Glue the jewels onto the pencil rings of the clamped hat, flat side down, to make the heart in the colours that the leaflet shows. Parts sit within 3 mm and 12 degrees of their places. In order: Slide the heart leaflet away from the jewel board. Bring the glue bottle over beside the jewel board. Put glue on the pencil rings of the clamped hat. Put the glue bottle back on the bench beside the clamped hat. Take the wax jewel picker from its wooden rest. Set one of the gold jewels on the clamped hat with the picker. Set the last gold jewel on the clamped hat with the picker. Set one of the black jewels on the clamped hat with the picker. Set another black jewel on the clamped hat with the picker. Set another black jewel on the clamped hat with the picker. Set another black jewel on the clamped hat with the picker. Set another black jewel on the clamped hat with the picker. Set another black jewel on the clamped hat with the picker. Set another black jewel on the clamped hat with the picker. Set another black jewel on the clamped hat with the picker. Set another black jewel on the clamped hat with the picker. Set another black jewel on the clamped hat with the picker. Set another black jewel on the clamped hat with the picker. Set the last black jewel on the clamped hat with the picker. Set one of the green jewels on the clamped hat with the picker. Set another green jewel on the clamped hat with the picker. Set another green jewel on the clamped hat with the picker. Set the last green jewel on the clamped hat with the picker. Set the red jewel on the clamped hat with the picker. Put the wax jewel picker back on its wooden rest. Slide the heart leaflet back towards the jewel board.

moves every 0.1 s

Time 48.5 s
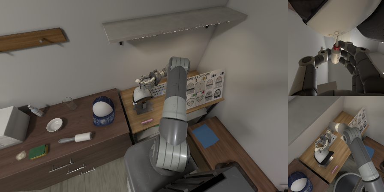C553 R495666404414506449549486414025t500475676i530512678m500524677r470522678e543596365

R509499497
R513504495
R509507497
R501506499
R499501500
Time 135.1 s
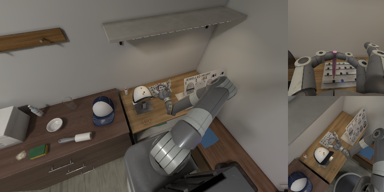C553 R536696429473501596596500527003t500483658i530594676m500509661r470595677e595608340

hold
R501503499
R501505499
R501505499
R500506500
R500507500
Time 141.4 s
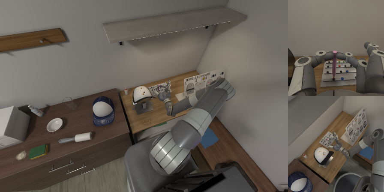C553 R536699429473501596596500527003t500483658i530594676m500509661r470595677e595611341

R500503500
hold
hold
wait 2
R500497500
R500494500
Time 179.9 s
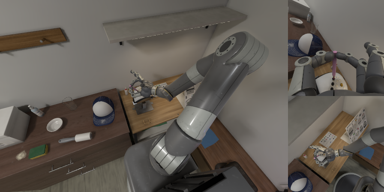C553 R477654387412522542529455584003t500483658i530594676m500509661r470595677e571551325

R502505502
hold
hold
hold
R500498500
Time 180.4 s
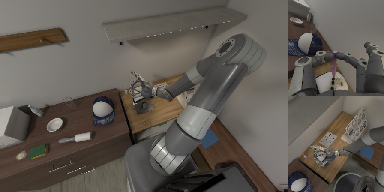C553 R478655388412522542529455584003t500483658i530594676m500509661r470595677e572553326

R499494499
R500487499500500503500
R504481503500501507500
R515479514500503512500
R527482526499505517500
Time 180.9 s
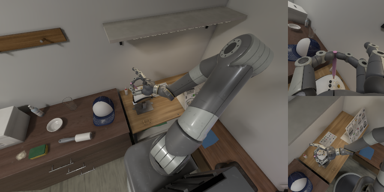C553 R481648390411513544536458584003t500483658i530594676m500509661r470595677e575553323

R537490536497507522500
R543500542496509524500
R544510544493512522500
R541516544491514519500
R537522543490517515500
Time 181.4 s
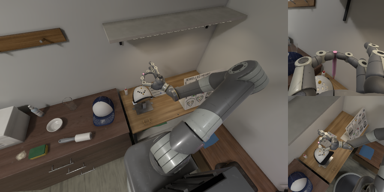C553 R502648412422486560562486577003t500483658i530594676m500509661r470595677e595578326

R535527543489520511500e513535507
R531533541489522506500e506528509
R528538539490523502500e502527512
R525543536491523498500e499529515
R524547532493522496500e496532518
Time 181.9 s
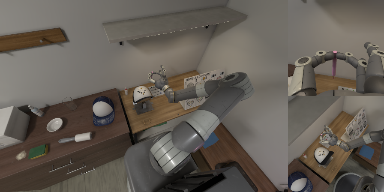C553 R520667435452492587587505548003t500483658i530594676m500509661r470595677e599595332

R521551526495519494500e493535520
R518552520496516494500
R515546513497510496500
R512538507
R508527502
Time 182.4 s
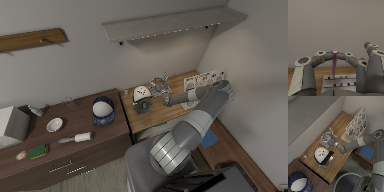C553 R530691445472500596596500528003t500483658i530594676m500509661r470595677e596614339

R503519500
R500509500
hold
R500500500
hold
hold
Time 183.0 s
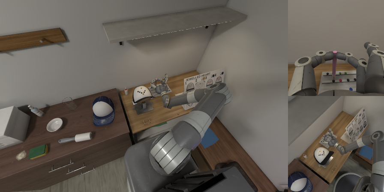C553 R531697445473501596596500527003t500483658i530594676m500509661r470595677e596618340

hold
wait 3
R500504499
R500508499
R500509499
R500508500
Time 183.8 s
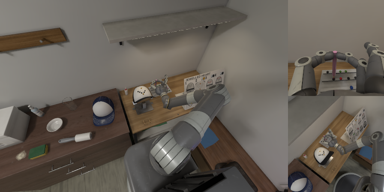C553 R531700445473501596596500527003t500483658i530594676m500509661r470595677e596620340

hold
hold
R500498500
R500495500
R500492500
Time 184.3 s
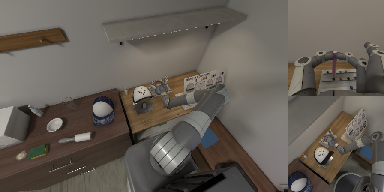C553 R531699445473501596596500527003t500483658i530594676m500509661r470595677e596620340

R500492499
R500494500
R500496500
R500498500
hold
hold
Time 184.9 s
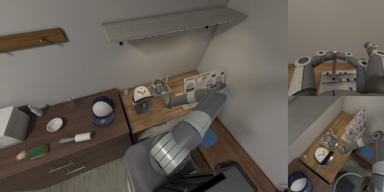C553 R531696445473501596596500527003t500483658i530594676m500509661r470595677e596618340

R501489497501498501500
R502476491503495503500e506482492
R504464481505490507500
R504458473506485510500
R505458470508481512500
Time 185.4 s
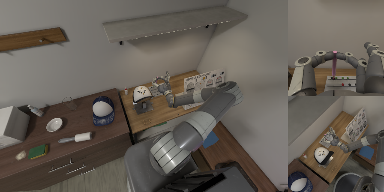C553 R532682437460492591591507540003t500483658i530594676m500509661r470595677e602608332

R503462471508478513500
R501466474506476514500e509495486
R499468478504474515500
R495469481502473515500
R490469482499473514500
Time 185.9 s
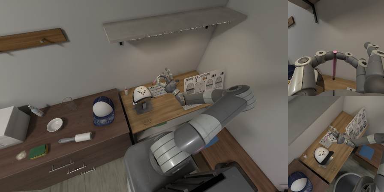C553 R531663423430470565561523576003t500483658i530594676m500509661r470595677e606605325

R485471482497476512500
R481476483496481509500
R482486485496488506500
R486496489498493504500
R490503492
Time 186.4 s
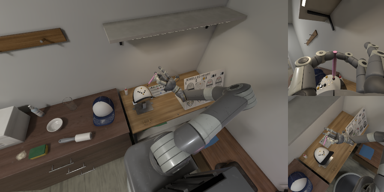C553 R523652414419462545532536588003t500483658i530594676m500509661r470595677e606604325

R493506495500499500500
R496505497
hold
hold
hold
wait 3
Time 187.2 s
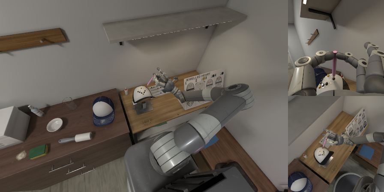C553 R521654413419462544531536588003t500483658i530594676m500509661r470595677e605605326

R498504499
R496508498500500501500
R496508498
R498505499
hold
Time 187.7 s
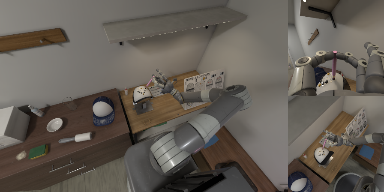C553 R519657412419461544530536588003t500483658i530594676m500509661r470595677e605608327

R500501500
hold
hold
R501498500
R503495501
R506493506500502498500
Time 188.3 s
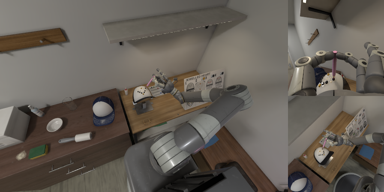C553 R520656413419462544531536588003t500483658i530594676m500509661r470595677e605607327

R508494512499504497500
R510500525499509493500
R510509537499514488500
R505517540499520484500
R498525537500524481500
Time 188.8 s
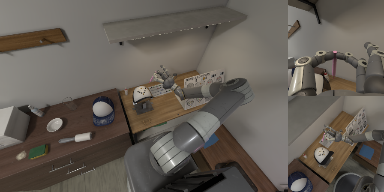C553 R524661430427478564559528576003t500483658i530594676m500509661r470595677e602600329

R494532533500525480500
R492538531499525481500
R493545530498523484500
R494550528498521486500e482529527
R496549523498517489500e482532525
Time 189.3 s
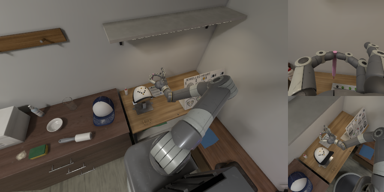C553 R522684447455496589589505545003t500483658i530594676m500509661r470595677e594606340

R496543516498512492500e485531519
R498532509499508495500e490525512
R499522503499505497500
R500512500
R500504500
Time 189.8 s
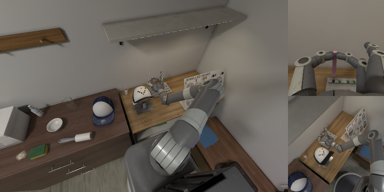C553 R521696451464500593593500536003t500483658i530594676m500509661r470595677e590617346

hold
hold
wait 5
R500504500
R501509500
R500510499
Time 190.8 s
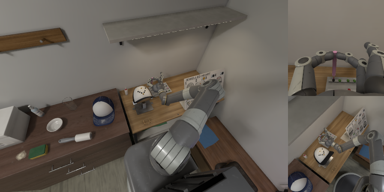C553 R522699451464501593593500536003t500483658i530594676m500509661r470595677e589619346

R500507499
hold
hold
R500498500
R500495500
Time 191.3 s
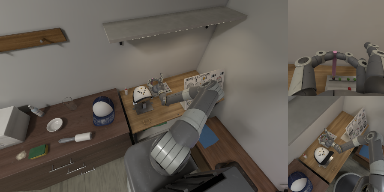C553 R522700451464501593593500536003t500483658i530594676m500509661r470595677e589620346

R500492500
R500492500
R500494500
R500496500
hold
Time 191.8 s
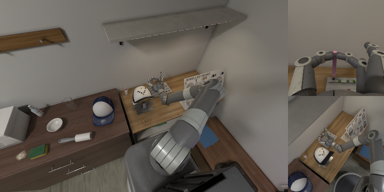C553 R522697451464501593593500536003t500483658i530594676m500509661r470595677e590617346

hold
hold
R498487499500499500500
R495473497499498499500
R489458491499494497500
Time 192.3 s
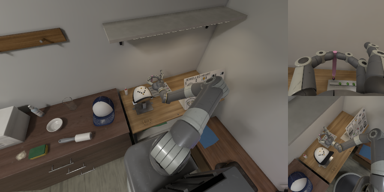C553 R520689450462502592592499538003t500483658i530594676m500509661r470595677e590612345

R481449485499490495500e494439492
R475448481498487494500
R469451477498484492500
R466456473498482490500
R464461469499481489500
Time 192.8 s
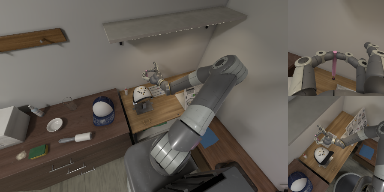C553 R504663437440512579578488562003t500483658i530594676m500509661r470595677e584578338

R461466466500480488500
R460470463501480487500
R460475460502481487500
R461479457503482487500
R461483455503484487500e465462480
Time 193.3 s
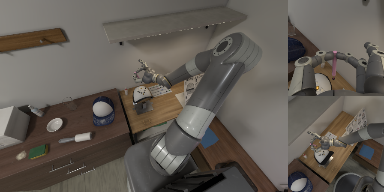C553 R483649415422527556548470582003t500483658i530594676m500509661r470595677e570553328

R461488454502487488500
R466495456502490490500
R474501461502492493500
R485507473501495496500
R494511485500497498500
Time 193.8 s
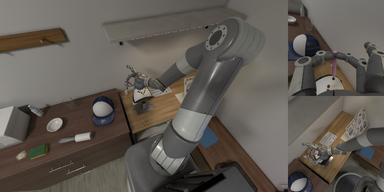C553 R469649395419537546532462587003t500483658i530594676m500509661r470595677e556541320

R501513493
R505512498
R504508500
hold
R500500500500500499500
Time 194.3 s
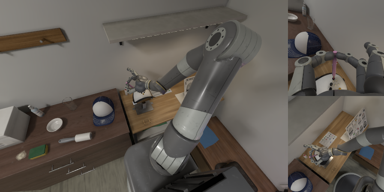C553 R470653394419537545531462587003t500483658i530594676m500509661r470595677e558543323

hold
hold
hold
hold
R503504500
R505508501
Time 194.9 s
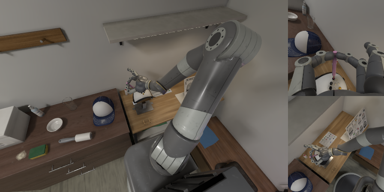C553 R471654394419538545530461587003t500483658i530594676m500509661r470595677e559543323

R505508502
R503505502
hold
R501501500
hold
hold
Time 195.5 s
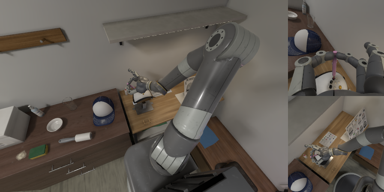C553 R472656394419537545530461587003t500483658i530594676m500509661r470595677e560545325

R500498500
R499495500
R498488503500502500500
R501483508500505501500
R512484519501508501500
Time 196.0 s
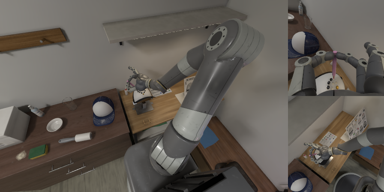C553 R472652396420537548534462586003t500483658i530594676m500509661r470595677e558542321

R525488530501512501500
R536496537501515503500
R542505539501517504500
R545512537501519506500
R547517534502519508500m500485490
